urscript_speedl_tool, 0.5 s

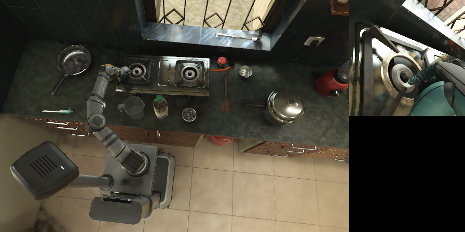R -308 1270 675, -3 100 -3, 74 4 67, 58, tips 13 -8 104, 13 87 105, 5 37 62. Base. Camera 1402, 1 95 30, 100 -1 0

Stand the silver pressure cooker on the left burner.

speedl(in_tool([-0.103, 0.068, -0.069, 0.29, -0.14, -0.46]), a=5)
rq_move(73)
set_thumb([0.000, 0.000, 0.000])
set_index([0.000, 0.000, 0.000])
set_middle([0.000, 0.000, 0.000])
set_base([0.000, 0.000, 0.000])
